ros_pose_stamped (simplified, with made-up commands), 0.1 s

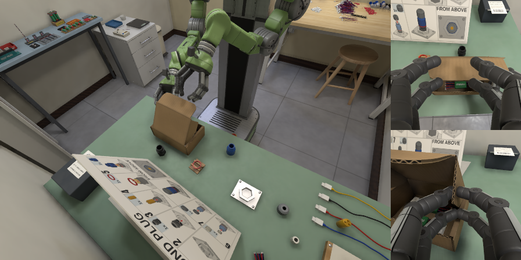R 588 -39 99, 91 28 -30, 30 -96 -1, 0, tips 19 -6 146, 18 7 145, -18 7 144, -18 -3 144. L 559 75 204, 78 -5 -62, -6 -100 1, 40, tips 18 27 146, 18 -29 146, -18 -27 146, -18 28 146. Base. Camera 919 396 626, -46 -39 -80, -55 83 -8
right_pose: {position: {x: 0.5878, y: -0.0395, z: 0.0992}, orientation: {x: -0.797, y: -0.119, z: -0.585, w: 0.090}}
right_gripper: {position: 0.0000}
right_thumb: {thumb_x: 0.0188, thumb_y: -0.0057, thumb_z: 0.1460}
right_index: {index_x: 0.0184, index_y: 0.0067, index_z: 0.1446}
right_middle: {middle_x: -0.0184, middle_y: 0.0066, middle_z: 0.1444}
right_ring: {ring_x: -0.0184, ring_y: -0.0030, ring_z: 0.1437}
left_pose: {position: {x: 0.5589, y: 0.0755, z: 0.2040}, orientation: {x: 0.901, y: -0.024, z: 0.434, w: 0.016}}
left_gripper: {position: 0.0402}
left_thumb: {thumb_x: 0.0182, thumb_y: 0.0275, thumb_z: 0.1463}
left_index: {index_x: 0.0184, index_y: -0.0287, index_z: 0.1459}
left_middle: {middle_x: -0.0184, middle_y: -0.0274, middle_z: 0.1462}
left_ring: {ring_x: -0.0184, ring_y: 0.0279, ring_z: 0.1462}
base: {forward: 0.0000, left: 0.0000, turn_left: 0.000}

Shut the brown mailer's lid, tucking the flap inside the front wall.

right_pose: {position: {x: 0.5888, y: -0.0396, z: 0.0938}, orientation: {x: -0.801, y: -0.121, z: -0.579, w: 0.090}}
right_gripper: {position: 0.0005}
right_thumb: {thumb_x: 0.0179, thumb_y: 0.0183, thumb_z: 0.1310}
right_index: {index_x: 0.0194, index_y: -0.0223, index_z: 0.1286}
right_middle: {middle_x: -0.0184, middle_y: -0.0219, middle_z: 0.1262}
right_ring: {ring_x: -0.0184, ring_y: 0.0243, ring_z: 0.1253}
left_pose: {position: {x: 0.5842, y: 0.0597, z: 0.1997}, orientation: {x: 0.912, y: -0.008, z: 0.409, w: 0.003}}
left_gripper: {position: 0.0401}
left_thumb: {thumb_x: 0.0183, thumb_y: 0.0269, thumb_z: 0.1466}
left_index: {index_x: 0.0184, index_y: -0.0289, index_z: 0.1460}
left_middle: {middle_x: -0.0184, middle_y: -0.0274, middle_z: 0.1461}
left_ring: {ring_x: -0.0184, ring_y: 0.0282, ring_z: 0.1463}
base: {forward: 0.0001, left: -0.0001, turn_left: 0.000}
